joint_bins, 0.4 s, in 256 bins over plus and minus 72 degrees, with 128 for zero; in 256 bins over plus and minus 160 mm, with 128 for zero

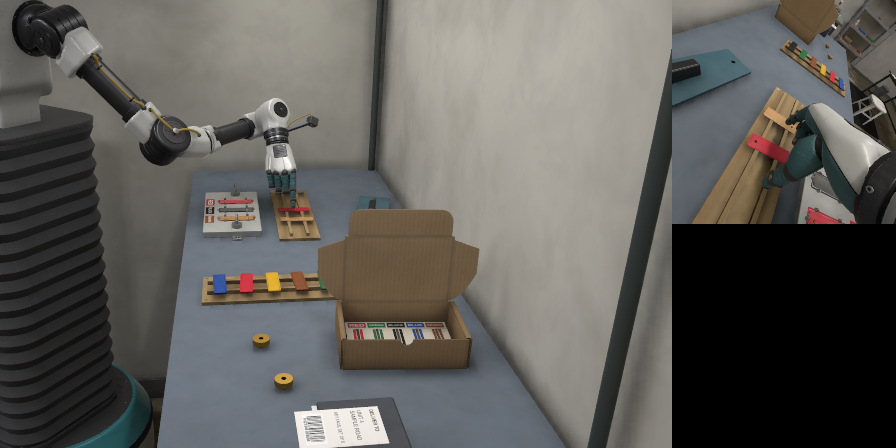R joints 16 39 75 4 -112 127, 349 -603 55, 8 -9 -99, -79 -62 -1, 64, tips 15 -7 124, 15 100 125, 6 44 74, -10 40 66, -21 39 59. Torso joints 421. Base. Camera -1078 -1493 652, 82 43 -37, 48 -88 3

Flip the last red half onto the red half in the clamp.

115 125 141 114 138 147 124 128 131 128 128 124 128 128 128 128 128 128 128 128 128 128 128 128 128 128
